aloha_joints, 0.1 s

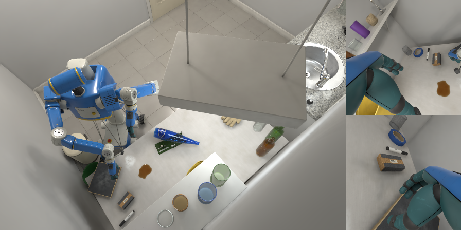R joints 106 1 -95 67 -110 71 -82, 553 234 864, 0 0 -100, 100 -3 0, 50, tips 15 14 124, 21 80 125, 4 79 125. L joints -47 106 100 96 105 -103 19, 369 437 1265, 0 0 -100, -100 0 0, 96, tips 15 12 123, 21 -106 124, 4 -106 125. Torso joints 516. Base. Camera 888 769 2451, -44 -7 -89, 0 100 -8
[-0.824, 1.856, 1.752, 1.677, 1.840, -1.801, 0.336, 1.00, 0.015, 0.012, 0.123, 0.021, -0.106, 0.124, 0.004, -0.106, 0.125, 1.842, 0.010, -1.654, 1.173, -1.916, 1.235, -1.439, 0.52, 0.015, 0.014, 0.124, 0.021, 0.080, 0.125, 0.004, 0.079, 0.125, 0.516, 0.000, 0.000, 0.000]

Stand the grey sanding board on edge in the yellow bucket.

[-0.822, 1.859, 1.754, 1.673, 1.840, -1.804, 0.337, 1.00, 0.015, 0.012, 0.123, 0.021, -0.106, 0.124, 0.004, -0.106, 0.125, 1.771, -0.062, -1.643, 1.072, -1.977, 1.236, -1.459, 0.53, 0.015, 0.014, 0.124, 0.021, 0.080, 0.125, 0.004, 0.079, 0.125, 0.514, 0.000, 0.000, 0.000]
